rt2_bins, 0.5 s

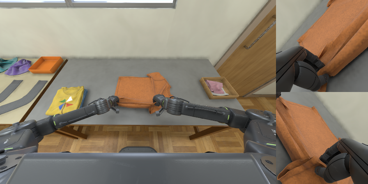R 422 -119 847, 10 4 -99, 92 37 10, 0, tips 14 36 103, 17 49 105, 3 48 105, -10 43 102, -23 44 92. L 448 157 793, 7 -1 -100, -98 21 -7, 0, tips 14 -36 102, 18 -49 105, 3 -48 105, -11 -44 102, -23 -46 92. Base. Head 0 54. Camera 125 0 1402, 58 0 -81, 0 -100 0

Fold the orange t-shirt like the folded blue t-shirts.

0 121 123 138 130 123 138 255 128 128 128 128 128 128 128 128 128 128 128 128 128 128 128 128 128 128 128 128 128 254 128 128 128 128 128 128 128 128 128 128 128 128 128 128 128 128 128 128 128 128
